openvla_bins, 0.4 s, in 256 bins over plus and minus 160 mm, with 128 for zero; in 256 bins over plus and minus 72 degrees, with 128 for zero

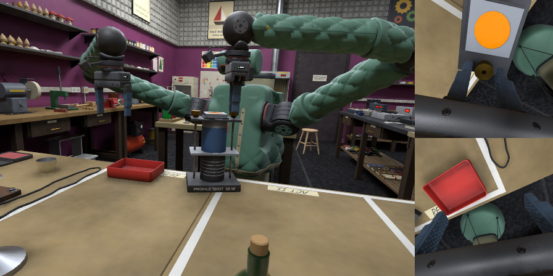R -299 -86 786, -4 98 20, -88 -13 45, 110. L 75 -85 698, -4 98 19, -8 -20 98, 33. Base. Camera 280, 4 -98 -19

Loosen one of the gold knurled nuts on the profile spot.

128 128 128 128 128 128 255 129 128 128 125 212 145 77 128 128 128
